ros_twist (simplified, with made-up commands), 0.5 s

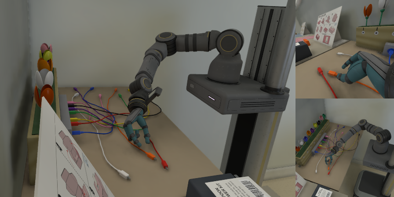R 492 259 33, -29 71 -64, 92 38 0, 10, tips 13 24 104, 13 56 105, 5 37 62. Base. Camera 740 908 413, -34 -88 -33, -94 33 10

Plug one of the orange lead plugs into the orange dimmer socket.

twist: {linear: {x: -0.014, y: 0.038, z: -0.038}, angular: {x: 0.02, y: 0.00, z: 0.00}}
gripper: {position: 0.010}
thumb: {thumb_x: 0.000, thumb_y: 0.000, thumb_z: 0.000}
index: {index_x: 0.000, index_y: 0.000, index_z: 0.000}
middle: {middle_x: 0.000, middle_y: 0.000, middle_z: 0.000}
cmd_vel: {linear: {x: 0.000, y: 0.000}, angular: {z: 0.000}}
